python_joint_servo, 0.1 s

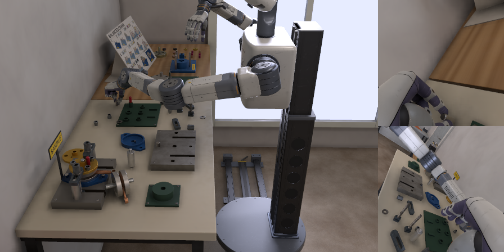R joints 129 105 -95 123 139 -82 -40, 316 -324 281, 10 29 -95, 33 89 30, 96, tips 15 -12 123, 21 106 124, 4 106 125, -13 107 122, -28 104 102. L joints 76 -4 -84 50 59 -39 22, 703 -168 27, 16 -14 -98, -75 62 -21, 0, tips 15 -34 124, 17 -55 125, 7 -44 69, -10 -40 61, -21 -40 56. Torso joints 643. Camera 279 1551 842, 4 -88 -48, -100 -4 -1
right.servo_j([2.247, 1.828, -1.658, 2.142, 2.421, -1.423, -0.690])
right.gripper.move(0.096)
right.move_thumb(0.015, -0.012, 0.123)
right.move_index(0.021, 0.106, 0.124)
right.move_middle(0.004, 0.106, 0.125)
right.move_ring(-0.013, 0.107, 0.122)
right.move_little(-0.028, 0.104, 0.102)
left.servo_j([1.326, -0.072, -1.474, 0.864, 1.025, -0.675, 0.388])
left.gripper.move(0.000)
left.move_thumb(0.015, -0.034, 0.124)
left.move_index(0.017, -0.055, 0.125)
left.move_middle(0.007, -0.044, 0.069)
left.move_ring(-0.010, -0.040, 0.061)
left.move_little(-0.021, -0.040, 0.056)
torso.move(0.643)

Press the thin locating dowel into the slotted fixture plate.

left.servo_j([1.330, -0.070, -1.472, 0.868, 1.025, -0.679, 0.389])
left.move_thumb(0.016, -0.045, 0.120)
left.move_index(0.018, -0.045, 0.121)
left.move_middle(0.007, -0.044, 0.067)
left.move_ring(-0.010, -0.040, 0.059)
left.move_little(-0.021, -0.040, 0.055)
